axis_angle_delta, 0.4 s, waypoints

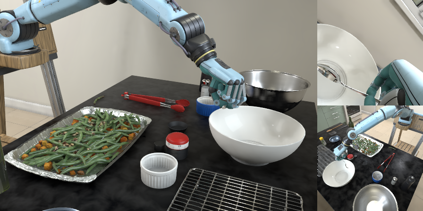R 1099 -225 144, 11 -15 -98, 98 -16 13, 0, tips 18 39 106, 19 50 107, 7 45 63, -10 43 56, -22 42 51. Camera 1201 -963 448, -34 86 -38, 92 38 3

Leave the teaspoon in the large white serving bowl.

position: 4.9 1.7 -7.9; rotation: -0.51 -0.35 -0.78 2.2; thumb: 0.2 1.5 -0.8; index: 0.4 -1.5 -1.2; middle: 0.0 0.0 0.0; ring: 0.0 -0.1 0.0; little: 0.0 0.0 0.0
